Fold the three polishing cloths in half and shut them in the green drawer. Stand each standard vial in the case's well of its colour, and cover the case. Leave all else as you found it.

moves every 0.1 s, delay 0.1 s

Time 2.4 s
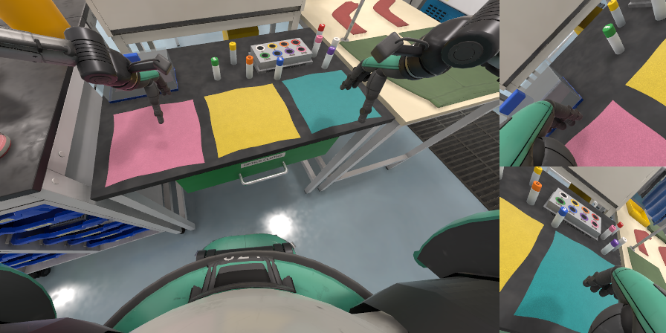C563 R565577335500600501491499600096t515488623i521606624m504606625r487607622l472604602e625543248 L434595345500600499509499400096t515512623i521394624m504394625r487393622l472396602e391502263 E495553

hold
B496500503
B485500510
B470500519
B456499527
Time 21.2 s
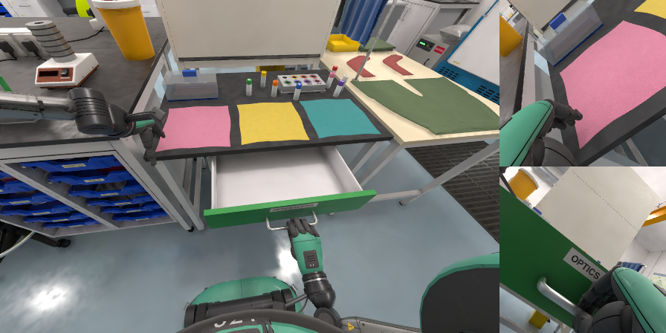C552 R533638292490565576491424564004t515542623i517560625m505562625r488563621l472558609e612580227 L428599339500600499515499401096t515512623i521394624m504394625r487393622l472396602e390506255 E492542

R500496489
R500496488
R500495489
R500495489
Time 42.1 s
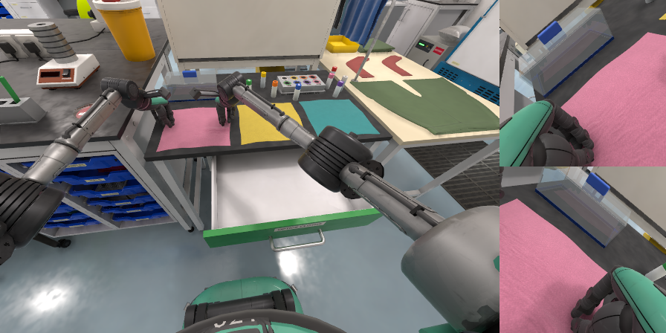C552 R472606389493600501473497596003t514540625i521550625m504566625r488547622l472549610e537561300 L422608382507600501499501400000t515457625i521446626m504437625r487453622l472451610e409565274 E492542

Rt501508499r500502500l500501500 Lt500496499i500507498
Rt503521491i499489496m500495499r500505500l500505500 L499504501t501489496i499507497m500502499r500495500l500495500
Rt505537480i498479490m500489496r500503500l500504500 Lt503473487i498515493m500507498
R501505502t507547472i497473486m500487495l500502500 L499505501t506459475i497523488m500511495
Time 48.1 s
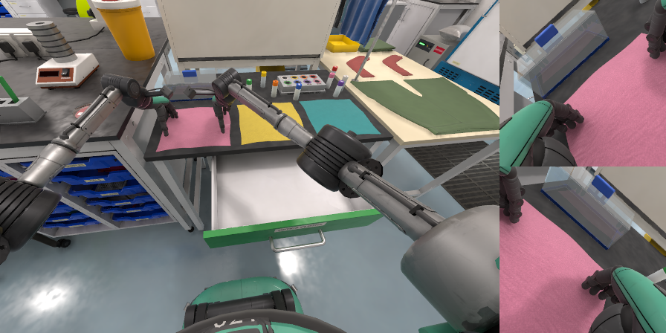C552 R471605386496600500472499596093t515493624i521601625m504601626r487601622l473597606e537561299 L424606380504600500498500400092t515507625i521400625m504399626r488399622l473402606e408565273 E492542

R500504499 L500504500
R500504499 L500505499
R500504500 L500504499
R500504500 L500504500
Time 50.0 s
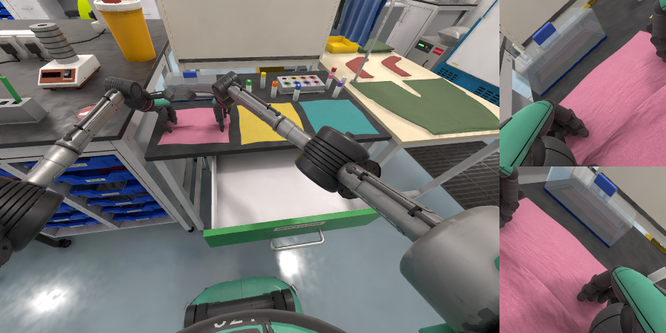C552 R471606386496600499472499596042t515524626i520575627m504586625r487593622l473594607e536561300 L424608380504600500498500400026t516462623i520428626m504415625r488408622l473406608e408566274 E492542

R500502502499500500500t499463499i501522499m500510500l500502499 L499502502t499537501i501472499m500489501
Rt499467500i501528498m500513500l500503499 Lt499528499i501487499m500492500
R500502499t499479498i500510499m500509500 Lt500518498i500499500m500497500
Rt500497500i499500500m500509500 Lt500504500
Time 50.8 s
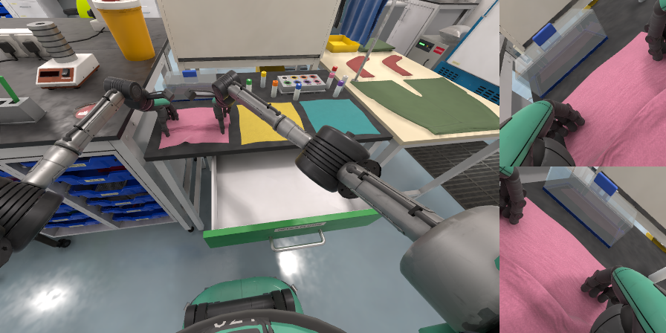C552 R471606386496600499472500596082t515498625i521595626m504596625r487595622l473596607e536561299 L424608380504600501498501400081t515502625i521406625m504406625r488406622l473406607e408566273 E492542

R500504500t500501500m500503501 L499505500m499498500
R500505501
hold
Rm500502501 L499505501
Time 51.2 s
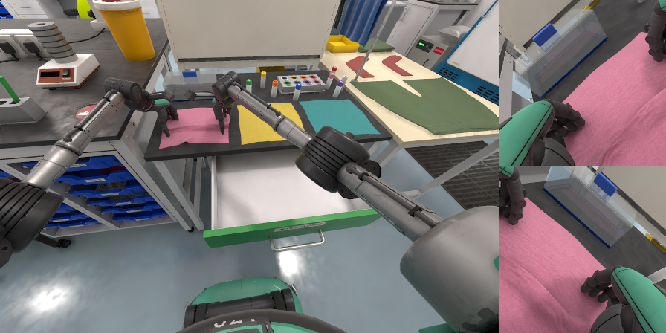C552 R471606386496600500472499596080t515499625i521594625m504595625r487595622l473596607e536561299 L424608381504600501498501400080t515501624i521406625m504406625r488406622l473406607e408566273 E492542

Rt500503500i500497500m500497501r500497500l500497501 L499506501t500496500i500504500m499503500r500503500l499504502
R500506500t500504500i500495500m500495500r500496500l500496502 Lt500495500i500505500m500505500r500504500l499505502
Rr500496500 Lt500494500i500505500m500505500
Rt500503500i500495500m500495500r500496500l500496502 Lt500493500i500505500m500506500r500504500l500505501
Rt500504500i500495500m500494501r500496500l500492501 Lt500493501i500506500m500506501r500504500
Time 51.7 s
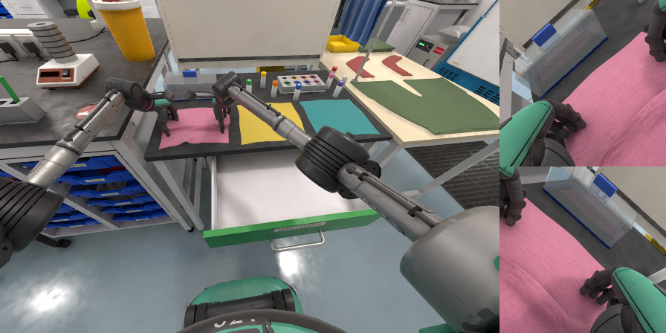C552 R471607387496600500472499596075t515502625i521589625m504594625r487591622l473592608e536561299 L424608381504600501498501400076t515500624i521412625m504407624r488410622l472412609e408566273 E492542

Ri500495500r500496500l500494501 Lt500492501i500505500r500504500l500503500
Rt500504500i500495500m500499501r500496500l500498500 Li500505500m500501501r500504500l500503499
Rt500504500i500495500r500495500 Li500505500r500504500l500503500
Rt500504500i500495500r500495500 Li500505500r500505500l500504500
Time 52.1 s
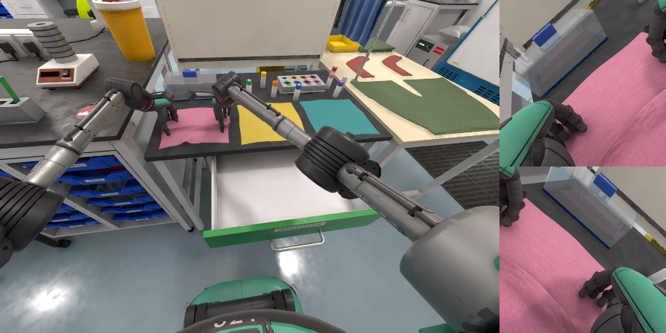C552 R471607387496600500472498596068t515506625i521582625m504594625r487585622l474582611e536561299 L424608381504600501498501400070t515498624i521419625m504407625r488415622l472417609e408566273 E492542

Rt500504500i500495500m500499500r500495500l499503498 Li500505500m500501500r500505500l500505500
R500506500t500505500i500495500r500495500l499503498 L499506500i500505500r499505500
Ri500495500m500499500r500495500l499504498 Li500505500m500501500r499505500l500504500
Ri500495500r500495500l499508498 Lt501500500i500505500r500505500l500505500
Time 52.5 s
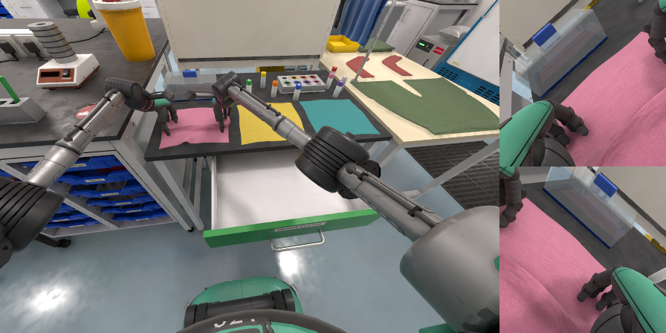C552 R471607387496600500472499596064t515508624i521577626m504595625r487578622l474583611e536561299 L424608381504600500498501400066t515497624i521426625m504406625r487422622l472422609e408566273 E492542

Rt500505500i500495500r500495500 Li500505500r500506500
Rt500505500i500494500r500495500 Li500505500r500506500l500504500
Rt500505500r500494500 Li500505500r500506500l500505500
Rt500505500i500498500r500494500 Li500505500r500506500l500505500
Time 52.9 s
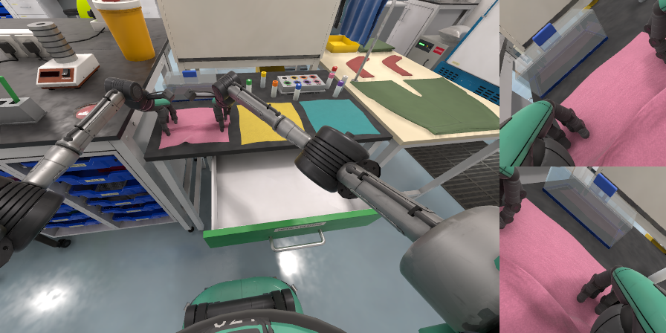C552 R471606387496600500472499596060t515510624i521576626m504594625r488572622l473590609e536561299 L424608381504600501498501400066t515498624i521428626m504407625r487429622l472428609e408566273 E492542

Rt500505500r500494500 Li500506499r500506500l500505500
R500505499499500499500r500494500 Lt500495500i500503499m500501500r500494500l500493500
Rt500505500r500494500 Lt501477499i500512497m500506500
Rr500494500 Lt503459494i499519494m500512499
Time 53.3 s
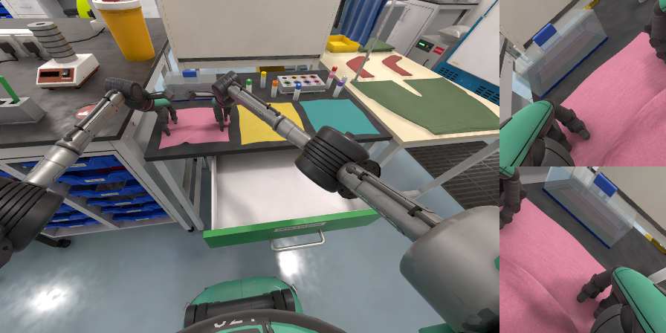C552 R471606386496600500472499596059t515512625i521577626m504595625r488564622l473590609e536561299 L424608381504600500498501400056t515493624i521436624m504408625r487426622l472424609e408566273 E492542

R500506500r500494500 Lt504450489i499522493m500516499r500499499l500499500
R500506500t500505500r500494500 L499506501499500500500t504456486i499520493m500518498r500506499l500505500
Rt501502500r500497500 Lt503476489i499516495m500519498r500511500l500511500
Rt502520497i500488498m501494500r500519500 Lt503479490i499518494m500518498r500512500l500512500
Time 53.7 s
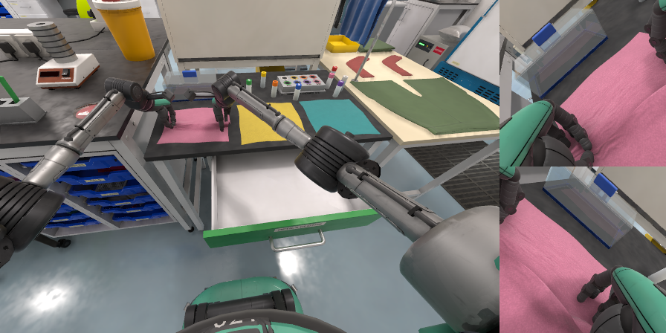C552 R471606386496600500472499596059t515512625i521577626m504594625r488559622l473590609e536561299 L424608381504600500498500400008t516458618i521447622m504424623r487430621l472428609e409566273 E492542

Rt503537491i500480495m501489500l500499500 L499505499t503481490i498521492m500513498r500510500l500511500
Rt504546484i499474492m501485499r500516499l500498501 L499505499t503486493i496519493m500510499r500510500l500510500
R500505499t504535485i499480493m500481499r500500499 Lt505486493i496519493m500508499r501507498l500508500
Rt502518492i499486496m500480499r500493500l500498501 Lt507485493i497519491m500507499r501507497l500507500
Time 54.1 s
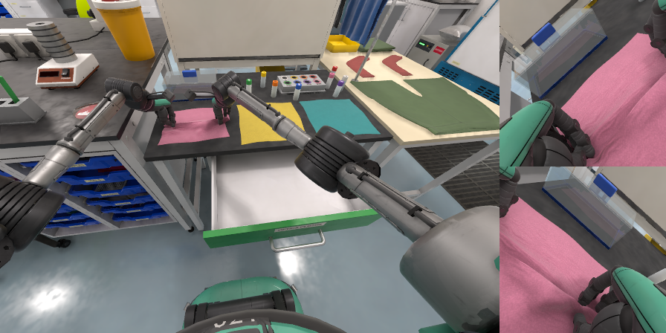C552 R471607387496600501472498596011t517547616i520559621m504587624r488577622l472589609e536561299 L424608381504600501498501400000t511450616i520457622m504436622r487440622l472441610e409566273 E492542

Ri500484496m500484499r500492500 L499506498t508483491i497518489m500508498r501507497l500506500
R501505498t502516492i500481494m500487498r500493500l500499500 Lt508481490m500510498r500503499l500506500
Rt503518490i499479492m500490498r500493500l500501500 Lr500501500
Rt503519490i498478492m500493499r500494500 Li498515491r500501500
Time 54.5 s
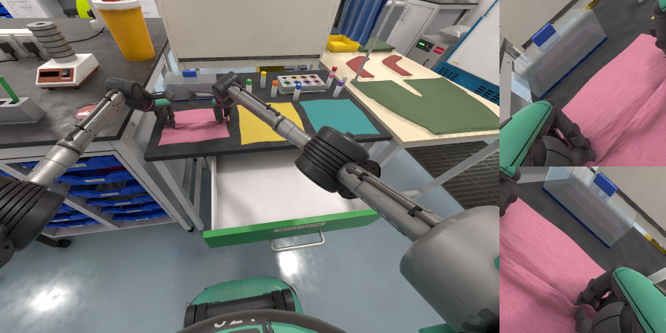C552 R470607386496600500471499596000t514549617i517559624m504568622r488566622l473586610e536561299 L424608381504600501498501400000t511449616i520460621m504437623r488445619l472449610e409566273 E492542

R500506499t504519489i499477491r500495500 Lm501509497
Rt506521488i502475490m500496500r500496500 L498506498t508482490m501510497
Rt503522487i497475489r500496500 Ll500501500
Rt502523487m500496499r500496500 Lt508481489
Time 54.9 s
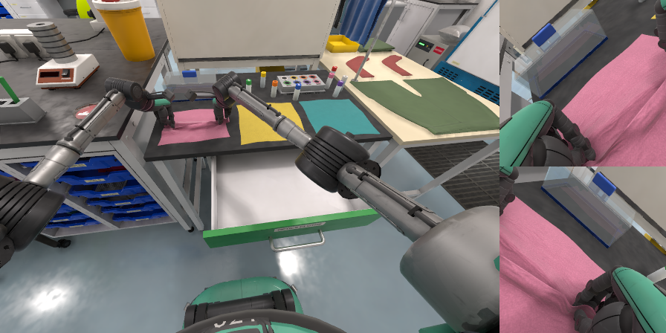C552 R471607387496600500472499596000t517548618i522557625m504565623r488561622l472587610e536561299 L424608381504600501498501400000t511449616i520459622m505438624r488446619l472450610e409566273 E492542

Rt503524486i497475489
R499506499i498474488m500496499r500497500
Rt504525485i498473488
Rt504525485
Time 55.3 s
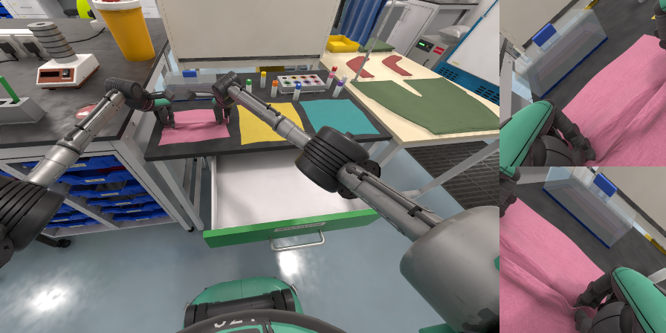C552 R470606386496600500472499596000t516548619i520558626m504564623r488559622l472587610e536561299 L424608381504600501498501400000t511448616i520459622m505438624r488446619l472450610e409566273 E492542

Rm500496499r500498499
R500506500t504526484i499472487
R500503500 L499503499
R500499500t504527484 L499499499
R500495500r500499500e504494503 L499495499
R500490500i498471486m500495498r500498500e505492504 L499490499
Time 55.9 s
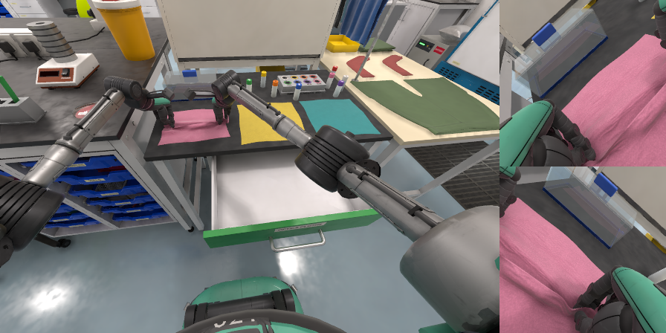C552 R471606386497600499472500596000t516548620i520558626m504564623r488558621l472587610e537560299 L424607380504600499498500400000t511448616i520459622m505439624r488446619l472450610e409566273 E492542

R501486500e503492503 L499487499m500509496
R501487499t504527483i498470486 L500486499
R500489499 L501489500
R500493500m501494498 L500493500l500501500
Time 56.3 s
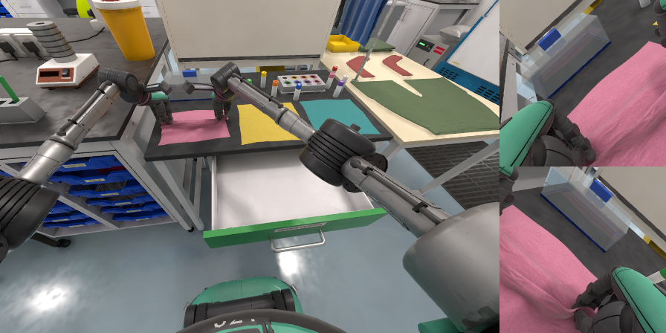C552 R471601386497600499472500596000t517548620i522558627m504564623r488556622l472587610e538558300 L424602380504600500498500400000t511448616i520459622m504439624r488446619l472450610e408564273 E492542

R500496500 L500496500
Rr500499500
Rt504528483i497470486
R500500500
hold
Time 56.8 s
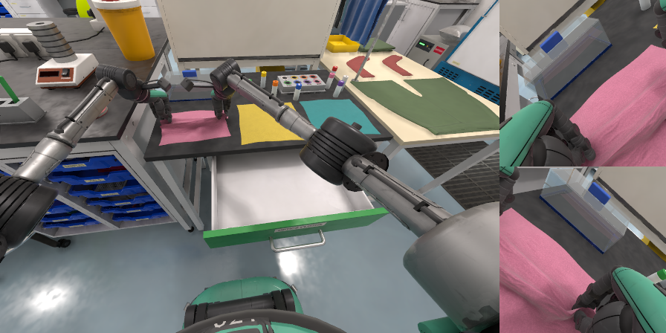C552 R471600386497600499472500596000t517548620i522558627m504564624r488556622l472587610e538557300 L424601380504600499498499400000t511448616i520459622m504439624r488446619l472451610e408564273 E492542

Rt504529482m500493498r500499500
Ri496469486
Ri496469485
Rm500493497r500499500
Rt504530481i496469485 L500500500
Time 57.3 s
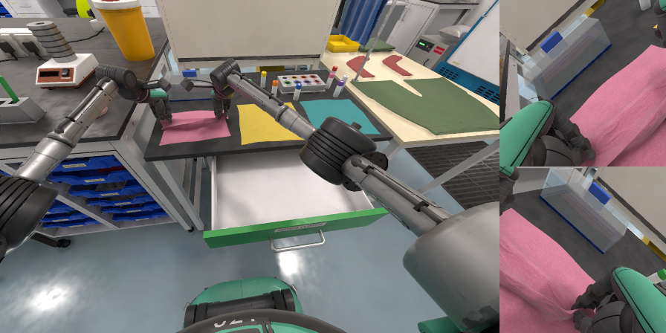C552 R471600386497600499472500596000t517547621i522557627m504564624r488555622l472587610e537557300 L424601380504600499498499400000t511448616i520459622m504439624r488446619l472451610e408564273 E492542

Lt508482490i498516490
L500500499t507489495i499508495m500505497r500496501l499495501
R500501499 L500500498500499500500t505512505i501484504m500494500r499488502l498482501
R501502499 L500500497500498500500t503532508i502465505m500485501r500483502l499474500
R501503499500501501500 L500500496501498500500t503536508i501470504m500483502r500481501l501475499
R500503499 L500501496501498500500t504529505i501479501
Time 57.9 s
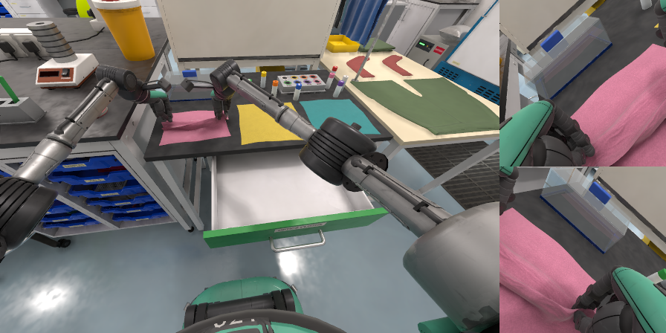C552 R471600386497600499472500596000t517547621i522557627m504564624r488555622l472587610e538558300 L424601379504600500500500400015t513464622i522439626m504430624r488433621l470431611e407565272 E492542

R500503499 L499501496501498500500i499490499r500492500l502493499
R500503499 L499502496500497499500m500499500
R501504499501501500500 L500503497500497499500
R501504499 L501503498501498500500
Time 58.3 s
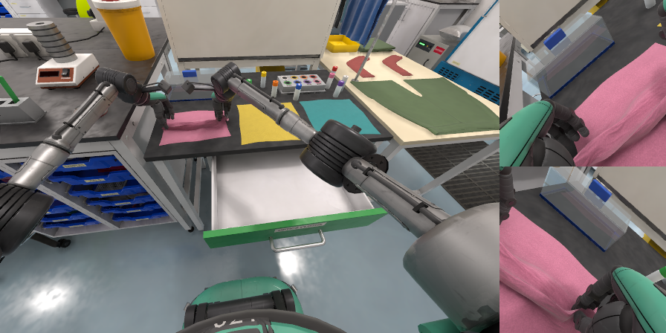C552 R471602385496600500473499596000t517547621i522557627m504564624r488555622l472587610e539559300 L424603378505600501504500400046t515483624i521423625m504422625r488422621l473420609e406566271 E492542

R501504499500501501500 L500502498501498500500
R500503498 L499503498
R500503498 L500504499500499500500
R501503499500501500500 L500505500500499500500
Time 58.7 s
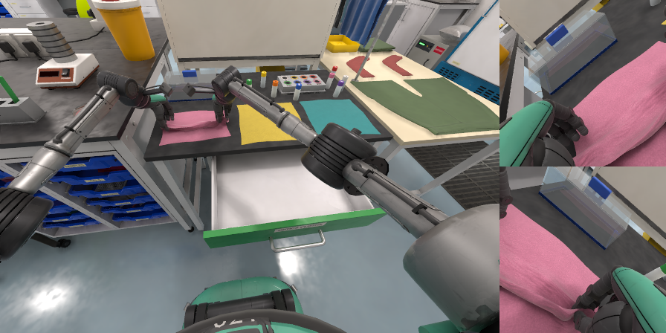C552 R471604385495600500474499596000t517547621i522557627m504564624r488555622l472587610e539560300 L424604377505600502506502400046t515484624i521423625m504422625r488422621l473420609e405567270 E492542

R501503500 L501506500
R501503499 L500506500
R500502499501500500500 L500505499
hold
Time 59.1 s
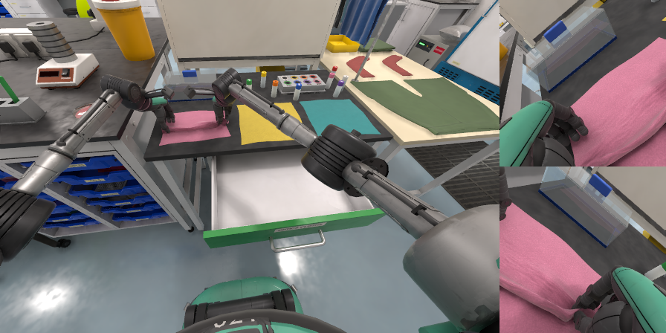C552 R471605385495600500475499597000t517547621i522557627m504564624r488555622l472587610e540561299 L424606377505600502506501400046t515484624i521423625m504422625r488422621l473420609e406568269 E492542

L500500500
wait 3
L500500500
R500501499 L500501500
R500502500 L500502500
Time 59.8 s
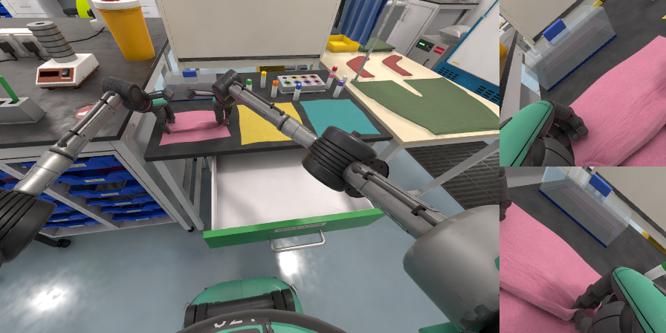C552 R471605385495600500474498597000t517547621i522557627m504564624r488555622l472587610e540561299 L424607377505600502506501400046t515484624i521423625m504422625r488422621l473420609e406568270 E492542

R500503500 L500502499
R500502500 L501502499
R500502499 L500502500
L500502500
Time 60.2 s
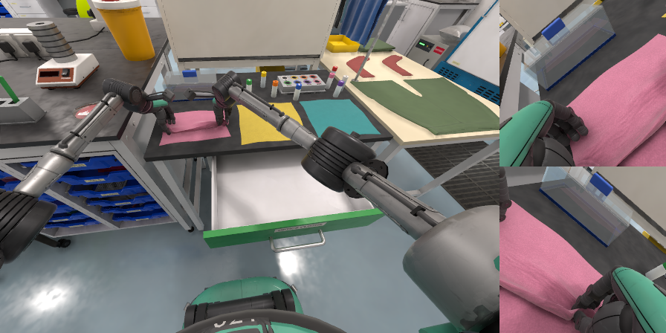C552 R471606385495600500474498597000t517548621i522558627m504564624r488555622l472587610e540562299 L424608377505600502506501400046t515484624i521423625m504422625r488422621l473420609e406568269 E492542

R501502500 L500502500
R501501500t503527484i497472487m500495498r499502501l500502499 L501503500t500504500i500496500m500496500r500496500l500496500
R501499500t500501500i499496498m500510502r499517504l500506498 Lt500511500i500490500m500489500r500490500l500490500
R501497500t498462507i500531501m500531503r497537502l499512495 Lt500519500i500485500m500481500r500485500l500487498
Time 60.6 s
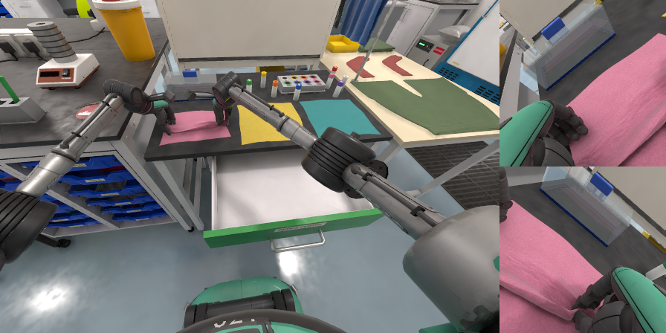C552 R471606385495600500475498597002t516547621i522559627m504569625r487564625l472589609e540562299 L424608378505600502506502400055t515486624i521416626m504416625r488416621l472412609e406568270 E492542

R500497501t499445504i499543499m500538502r498540500l498516493 Lt501528499i500483500m500477499r500484500l500486496
Rt500442499i499542497m500529500r500529498l500512494 L500503499t501533495i500483499m500482499r500484500l500488495
Rt500458492i499531493m500516498r501514498 Lt501529492i500487499m500489500r500486500
Rt500484496i500519494r502511497l501505497 Lt501518493l499492496
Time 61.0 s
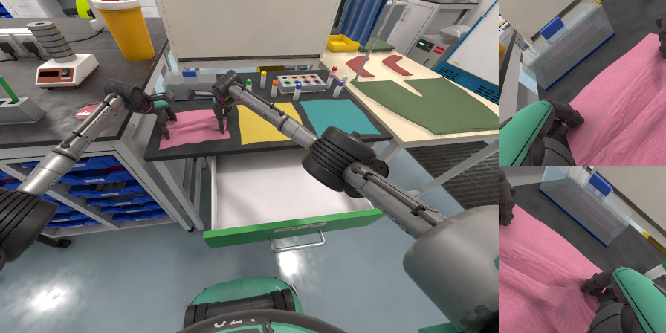C552 R471605385495600500475498597096t515485622i521607624m504605626r486600623l472601604e540561300 L424608378505600502506502400096t516520619i521396625m504397625r488396622l472399604e406568270 E492542

R500499500t500498499i500505498 Lt500501500m500495501
Rt500505502i500497502 L500503500t499492504i500499500
R500501500i500495502 Lt499489505m500496500
R500503500i500497501r500501500
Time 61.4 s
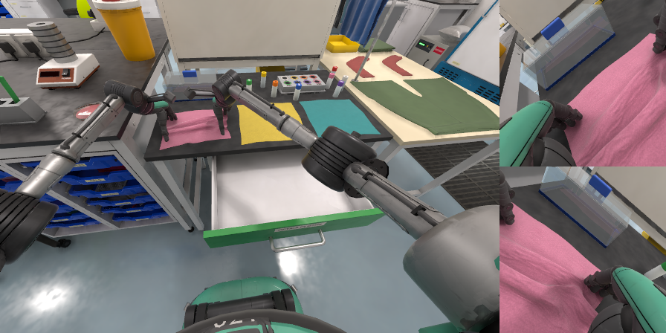C552 R471605385495600501475498597096t515487623i521608623m504606625r487606621l473602603e540561300 L424608378505600503506502400096t515516622i521394624m504395626r488394622l472396602e406569269 E492542

Ri500496501 Lm500495499
R500503500i500495502
R500503500499500500500
Ri500495502 Lt500498501
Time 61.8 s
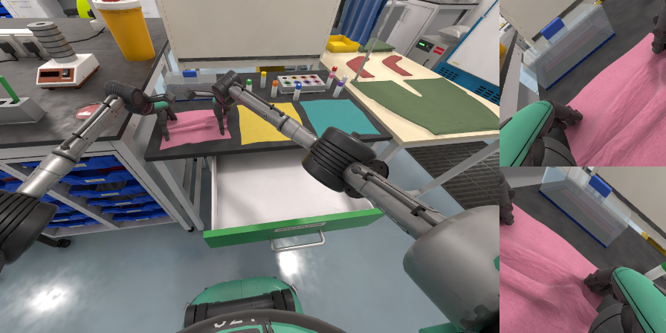C552 R471605385494600501475498597096t515488623i521609623m504606625r487607621l473603603e540562300 L424608377505600502507502400096t515514622i521395624m504393625r488394622l472396602e406569270 E492542

Ri500493502 Lm499497500
Lt500497501
Ri500493503
Ri499493503 Lt500497501
